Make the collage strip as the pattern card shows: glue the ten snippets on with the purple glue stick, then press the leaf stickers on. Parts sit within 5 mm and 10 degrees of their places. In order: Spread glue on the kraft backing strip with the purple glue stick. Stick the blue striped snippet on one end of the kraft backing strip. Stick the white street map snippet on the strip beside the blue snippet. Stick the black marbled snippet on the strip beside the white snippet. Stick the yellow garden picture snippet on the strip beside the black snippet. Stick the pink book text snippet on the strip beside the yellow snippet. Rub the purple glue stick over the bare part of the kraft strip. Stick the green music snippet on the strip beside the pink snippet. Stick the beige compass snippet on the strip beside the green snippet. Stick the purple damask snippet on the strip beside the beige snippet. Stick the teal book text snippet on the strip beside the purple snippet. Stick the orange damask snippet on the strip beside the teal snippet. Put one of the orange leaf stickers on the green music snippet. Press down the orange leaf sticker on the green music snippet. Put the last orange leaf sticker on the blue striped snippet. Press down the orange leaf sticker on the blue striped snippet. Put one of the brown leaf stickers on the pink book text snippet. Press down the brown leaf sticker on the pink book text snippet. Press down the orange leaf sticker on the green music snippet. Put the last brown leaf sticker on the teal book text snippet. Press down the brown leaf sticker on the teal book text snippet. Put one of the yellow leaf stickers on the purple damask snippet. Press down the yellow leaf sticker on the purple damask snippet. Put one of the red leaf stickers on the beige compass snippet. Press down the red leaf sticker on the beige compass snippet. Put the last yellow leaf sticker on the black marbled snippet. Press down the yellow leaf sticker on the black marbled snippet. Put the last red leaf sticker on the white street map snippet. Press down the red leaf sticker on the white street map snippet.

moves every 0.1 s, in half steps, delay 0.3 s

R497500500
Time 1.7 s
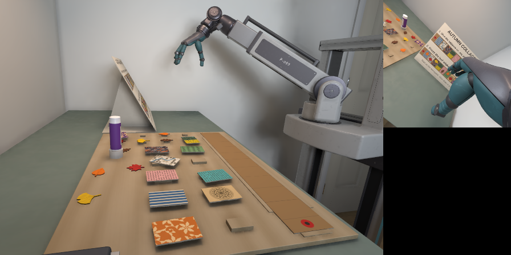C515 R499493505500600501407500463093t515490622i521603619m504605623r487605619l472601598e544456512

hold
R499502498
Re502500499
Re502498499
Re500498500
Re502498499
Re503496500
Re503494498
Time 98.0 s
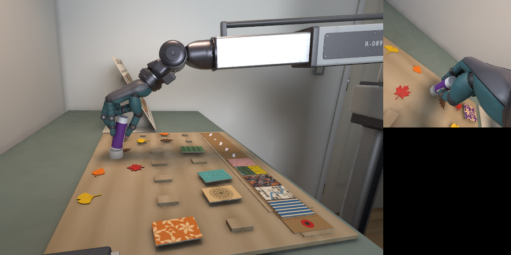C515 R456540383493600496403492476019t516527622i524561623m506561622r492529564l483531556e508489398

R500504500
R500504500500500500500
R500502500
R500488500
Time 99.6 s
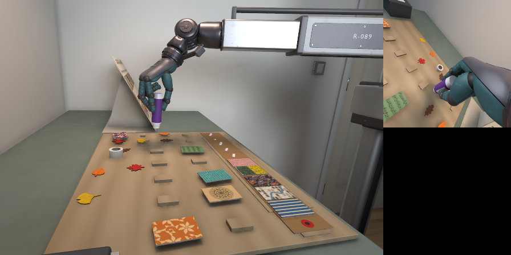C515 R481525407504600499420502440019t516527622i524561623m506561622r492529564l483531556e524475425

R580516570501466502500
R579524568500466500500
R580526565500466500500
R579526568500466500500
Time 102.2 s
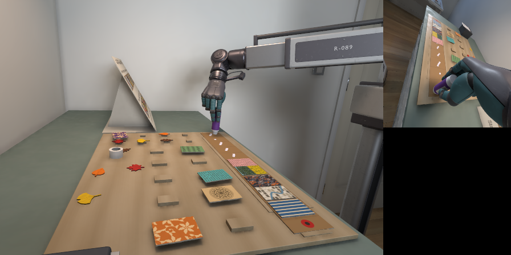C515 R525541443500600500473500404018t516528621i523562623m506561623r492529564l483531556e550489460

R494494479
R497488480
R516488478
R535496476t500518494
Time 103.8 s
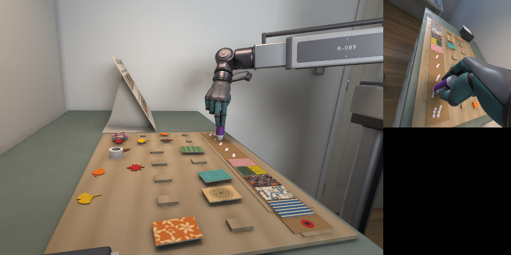C515 R527541428501600500473500404019t515528621i523562623m506562623r492529564l483531556e553488447

hold
hold
hold
R491490494500504500500
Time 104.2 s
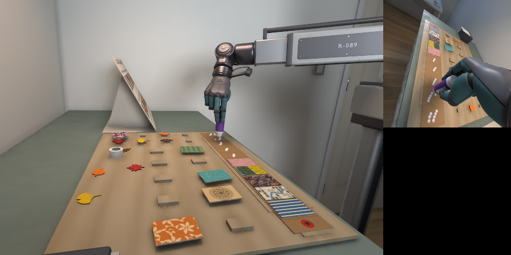C515 R526537426500600500473500404019t515528621i523562623m506562623r492529564l483531556e553485446

R479482489498508501500
R460484477498516501500
R445494467496524501500
R430498458494530502500
R421500452495534504500
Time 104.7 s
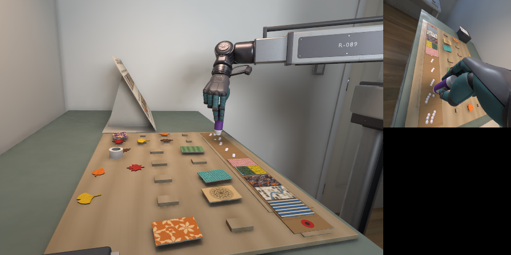C515 R524535424500600499469499405019t515528621i523562623m506562623r492529564l483531556e551483444

R415500451495536504500
R417500450494538505500
R418500452495538506500
R418500452495536506500
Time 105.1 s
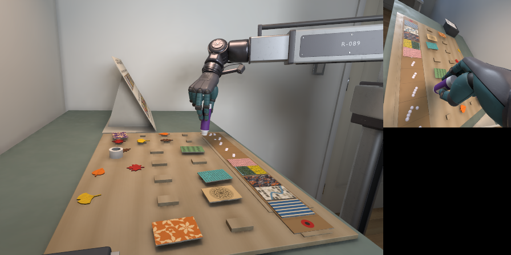C515 R509534415499600496449496414019t515528621i523562623m506562623r492529564l483531556e543484436

R418500452496536505500
R417500450498536507500
R417500450496536508500
R418500452496536508500
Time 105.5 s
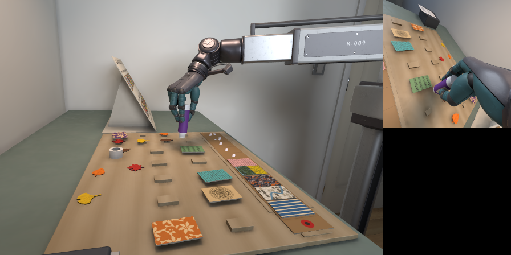C515 R492534405495600493429492430019t515528621i523562623m506562623r492529564l483531556e535485426

R418500452498536507500
R421500452498536507500
R429500456499532508500
R438500462500528507500
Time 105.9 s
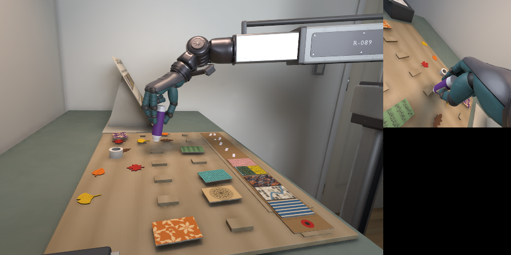C515 R475534395490599493414488450019t515528621i523562623m506562623r492529564l483531556e526486413

R449500469499522506500
R462500476498518504500
R478500487500510503500
R492500496t501517495m500490496
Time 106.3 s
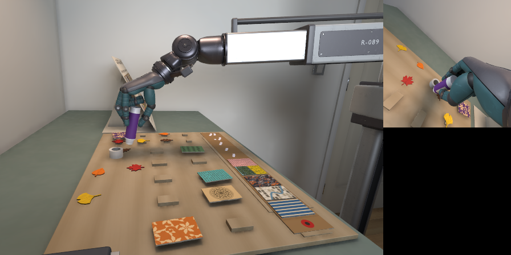C515 R461534386485599495406484470019t515528621i523562623m506562623r492529564l483531556e518487401

hold
hold
hold
R494512499
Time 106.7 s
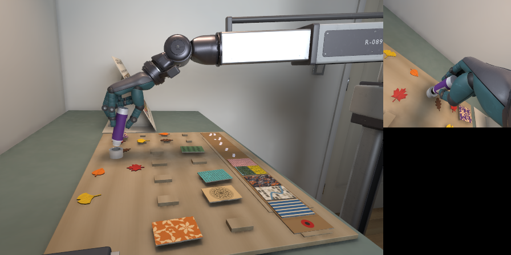C515 R457534384483598495405482476019t515528621i523562623m506561623r492529564l483531556e516488399

R492522499
R494524499
R499518498
R503512500
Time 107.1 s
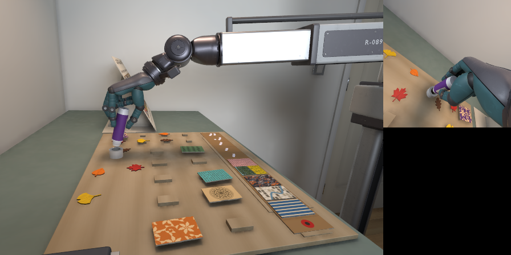C515 R457536384483598496405482476019t515527622i523561622m506561623r492529564l483531556e515490398

R503506500
R497504500500502490500
R487506500501502479500
R482508499502500473500
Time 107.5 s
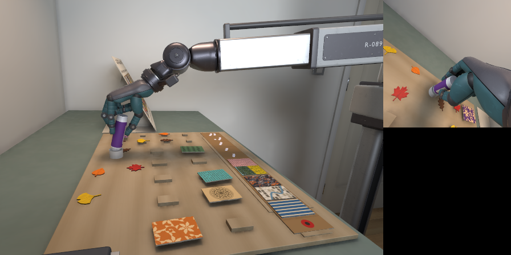C515 R457539384483598496405482475019t515527622i523561622m506561623r492529564l483531556e516492398

R482508499502498473500
R487508500501500482500
R493506500501500492500t502518494
hold
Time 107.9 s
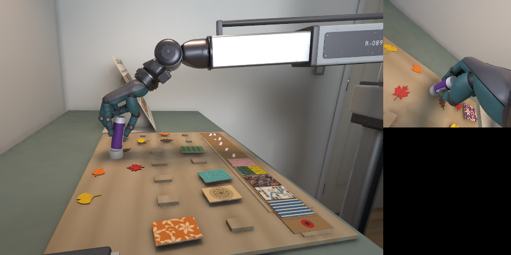C515 R455540383494600496403494476019t515527622i523561622m506561623r492529564l483531556e509490398

hold
R500506500t501514496i499492498m499493497
R500508500t500505499i500497499m500497499r500500499
Rt500499500i500501500m500501500r500500499
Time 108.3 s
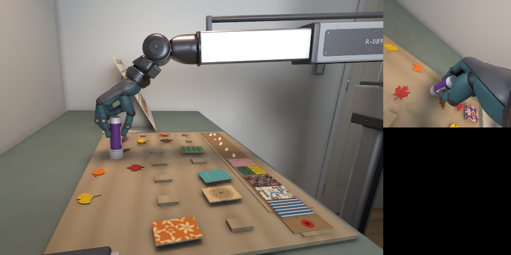C515 R454540383503600497403502476019t515527622i524561623m506561623r492529564l483531556e503488397

R500506500r499500500
R500502500t500499500i499501500m500501500r499500500
Rt500499500i500501500m500501500r500500499
R500498500t500497500i500503500m500503500r501500500
R500494500t500494500i500508500m500510500r500500503l500500504
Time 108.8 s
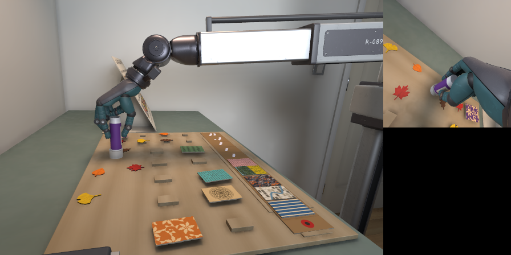C515 R454541383503600497403502476023t515525622i523563623m506563623r492529564l483531556e503489397

R498482501t500492500i500511500m500513500r499501506l500500505
R498470501t500490500i500513500m500513500l500501509
R500454500t500494500l500500505
R499444498m500504500r500501503l500500506
R500442500t500501500r500501503l500500505
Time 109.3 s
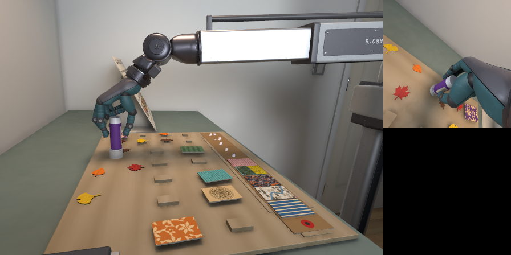C515 R454539383503600497403502476036t515520622i524571623m506572623r492529567l483531559e504487397

R498448501t500501500r500501503
R498468501r499501503
Rr499500503l500501502
Rl500501502
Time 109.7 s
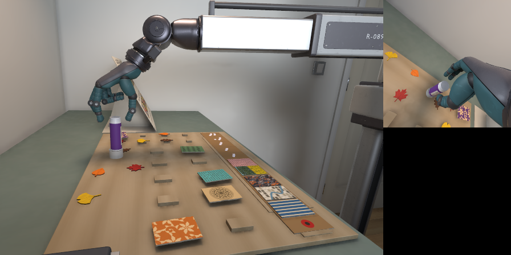C515 R454528383502600497403502476050t515515622i524579623m506580623r492531573l482531566e504478397

hold
Ri500501500l500501502
Rt500497500i499504500m500497499
Rt500490501i497512499m499486496
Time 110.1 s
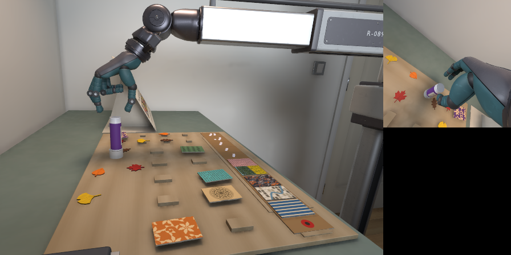C515 R454524383502600497403502476049t515515622i524579623m506580623r491531578l482532569e504474397

Rt500481501i495519497m499471483
Rt500479500i494519496m500463470
Rt500485499i495512497m501472470
Rt500492499
Rm501495491
